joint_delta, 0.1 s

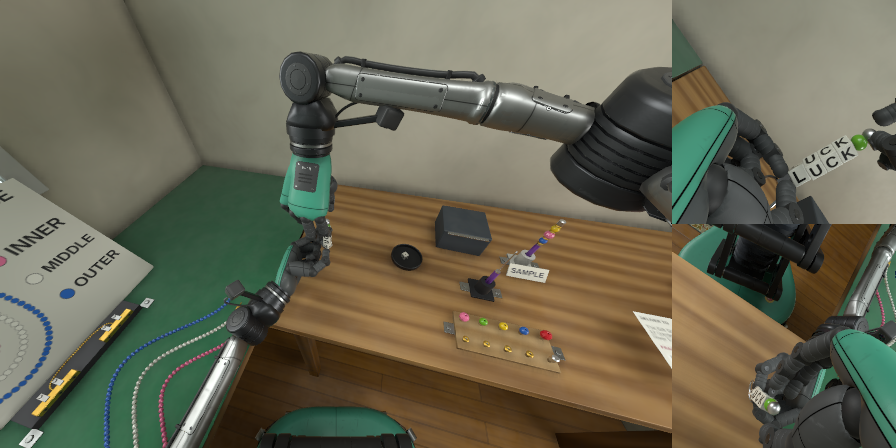R joints 106 16 -90 89 109 -93 -90, 446 18 987, 41 -13 -90, -86 25 -43, 29, tips 15 25 125, 24 69 126, 7 69 125, -10 40 66, -22 39 59. L joints -11 8 -14 111 112 -23 -11, 452 12 892, 26 -95 19, -97 -26 0, 0, tips 18 -36 106, 19 -55 108, 7 -44 66, -10 -42 59, -21 -40 53. Torso joints 230. Base. Head 0 38. Camera 147 0 1281, 69 0 -72, 0 -100 0

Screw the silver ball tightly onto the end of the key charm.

R496491506502485442247500t500500500i500500500m500500500r500500499l500500499 L500501500501499501501500t501496499i500503498m500500500r500500500l500500500
